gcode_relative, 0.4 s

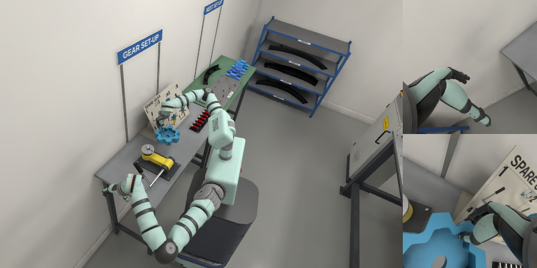R 486 -264 156, -27 19 -94, 77 -55 -33, 21, tips 13 22 105, 17 55 105, 3 55 104. L 477 332 246, 0 0 -100, -100 0 0, 81, tips 13 10 103, 18 -89 104, 3 -89 105. Base. Camera 98 860 1301, 8 -72 -69, -96 -25 15

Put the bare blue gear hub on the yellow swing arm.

T1 G91 G1 X48.8 Y74.7 Z26.9 A-1.5 B-2.3 C-0.5 S6.0
T2 G91 G1 X0.2 Y0.4 Z-0.2
